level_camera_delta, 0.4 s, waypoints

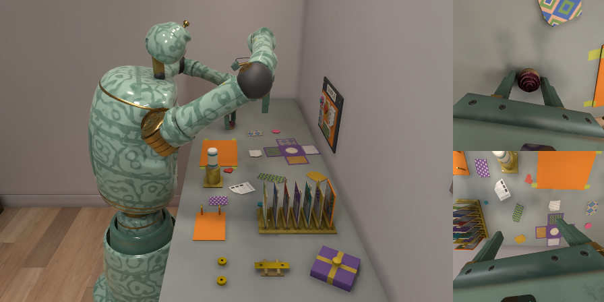R 111 438 1162, 0 100 0, -24 0 97, 110. L 14 698 1561, 2 100 -1, -47 0 -88, 53. Base. Camera 713, 0 47 88, 100 1 0

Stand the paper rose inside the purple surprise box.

R501502500500502500490 L499496500500500500483 B500500500
